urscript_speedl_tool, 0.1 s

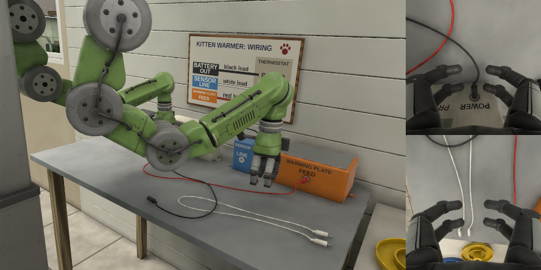R 186 365 750, 1 100 0, 42 0 91, 35, tips 18 -25 131, 18 25 131, -18 25 130, -18 -25 130. L -138 422 1194, 2 100 3, -75 0 66, 38, tips 18 27 132, 18 -27 131, -18 -24 130, -18 26 131. Base. Camera 466, 1 30 95, 100 -5 0

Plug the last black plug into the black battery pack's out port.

speedl(in_tool([0.000, 0.000, 0.000, 0.00, 0.00, 0.00]), a=5) # right
rq_move(186) # right
set_thumb([0.000, 0.000, 0.000]) # right
set_index([0.000, 0.000, 0.000]) # right
set_middle([0.000, 0.000, 0.000]) # right
set_ring([0.000, 0.000, 0.000]) # right
speedl(in_tool([0.026, -0.001, -0.054, 0.00, 0.00, 0.00]), a=5) # left
rq_move(180) # left
set_thumb([0.000, 0.000, 0.000]) # left
set_index([0.000, 0.000, 0.000]) # left
set_middle([0.000, 0.000, 0.000]) # left
set_ring([0.000, 0.000, 0.000]) # left
set_base([0.000, 0.000, 0.00])
